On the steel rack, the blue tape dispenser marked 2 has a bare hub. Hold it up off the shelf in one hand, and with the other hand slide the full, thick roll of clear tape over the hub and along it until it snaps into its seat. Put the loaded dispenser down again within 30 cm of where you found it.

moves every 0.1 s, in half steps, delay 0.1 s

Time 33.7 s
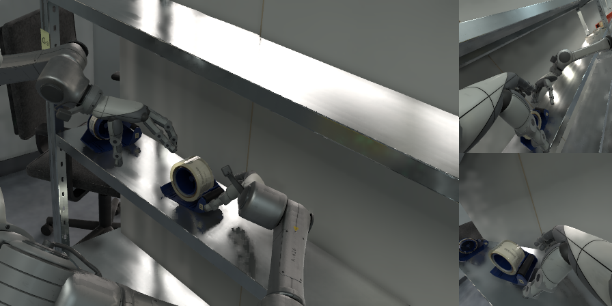C528 R510692576439560552558490581091t510498634i525607635m506605635r488604632e525686446 L466667568537593498407537493104t509510633i525388635m506387635r489387631e348648604

R512464452i500498500
R505478469i500498500
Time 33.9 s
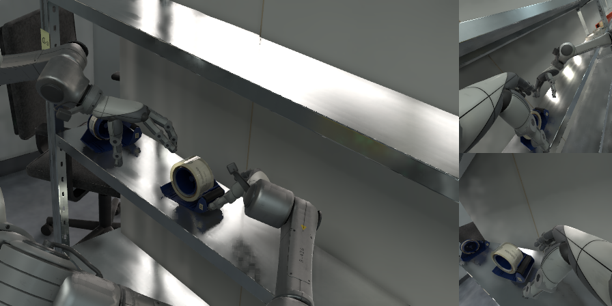C528 R512688570439560552558490580090t510498634i525605635m506604635r488604632e527684440 L466667568537593498407537493104t509510633i525388635m506387635r489387631e348648604

R499490486i500498500
hold
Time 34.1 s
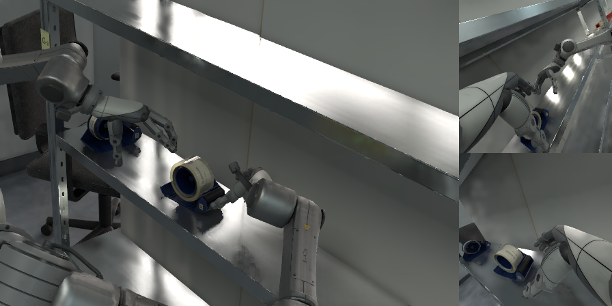C528 R512686567439560552558490581089t510498634i525604635m506604635r488604632e528683437 L466667568537593498407537493104t509510633i525388635m506387635r489387631e348648604

R499498498
hold
hold
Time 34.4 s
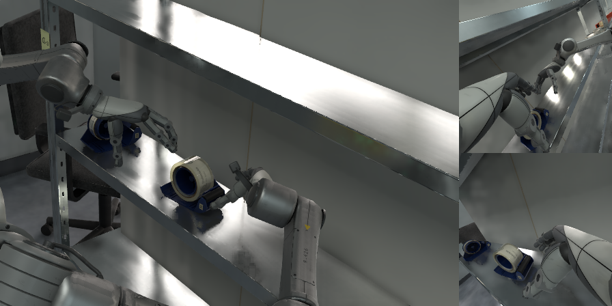C528 R512686567439560552558490581088t510498634i525603635m506604635r488604632e528682437 L466667568537593498407537493104t509510633i525388635m506387635r489387631e348648604

hold
R500498497
R499498496
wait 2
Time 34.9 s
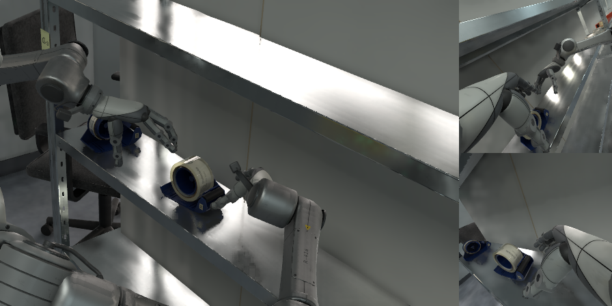C528 R513686567439560551558490581088t510498634i525603635m506604635r488604632e528682437 L466667568537593498407537493104t509510633i525388635m506387635r489387631e348648604

R500498497
hold
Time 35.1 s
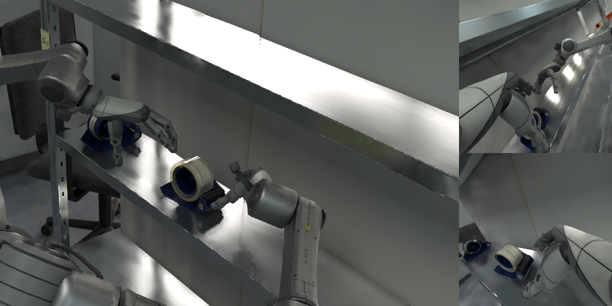C528 R512686567439560552558490581088t510498634i525603635m506604635r488604632e528682437 L466667568537593498407537493104t509510633i525388635m506387635r489387631e348648604

hold
hold
